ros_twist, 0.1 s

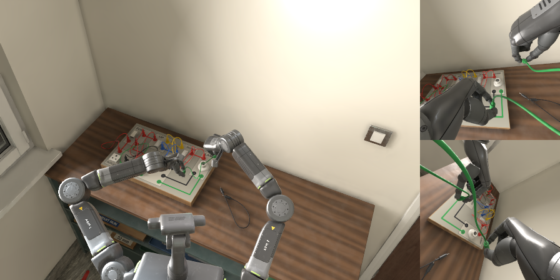R 621 -11 1094, 28 -14 -95, 38 92 -3, 2, tips 13 34 124, 16 57 126, 6 45 65, -10 43 58, -22 41 53. L 536 111 1046, 2 -42 -91, -99 -14 4, 2, tips 16 -35 124, 16 -58 126, 7 -45 64, -10 -43 57, -21 -41 52. Base. Camera -447 -196 2364, 66 13 -74, 21 -98 2

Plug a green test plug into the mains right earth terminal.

right_twist: {linear: {x: 0.034, y: 0.031, z: -0.058}, angular: {x: 0.25, y: 0.44, z: -0.50}}
right_gripper: {position: 0.000}
right_thumb: {thumb_x: 0.000, thumb_y: 0.000, thumb_z: 0.000}
right_index: {index_x: 0.000, index_y: 0.000, index_z: 0.000}
right_middle: {middle_x: 0.000, middle_y: 0.000, middle_z: 0.000}
right_ring: {ring_x: 0.000, ring_y: 0.000, ring_z: 0.000}
right_little: {little_x: 0.000, little_y: 0.000, little_z: 0.000}
left_twist: {linear: {x: 0.022, y: 0.097, z: 0.035}, angular: {x: -0.16, y: -0.06, z: 0.06}}
left_gripper: {position: 0.000}
left_thumb: {thumb_x: 0.000, thumb_y: 0.000, thumb_z: 0.000}
left_index: {index_x: 0.000, index_y: 0.000, index_z: 0.000}
left_middle: {middle_x: 0.000, middle_y: 0.000, middle_z: -0.012}
left_ring: {ring_x: 0.000, ring_y: 0.000, ring_z: 0.000}
left_little: {little_x: 0.000, little_y: 0.000, little_z: 0.000}
cmd_vel: {linear: {x: 0.000, y: 0.000}, angular: {z: 0.00}}
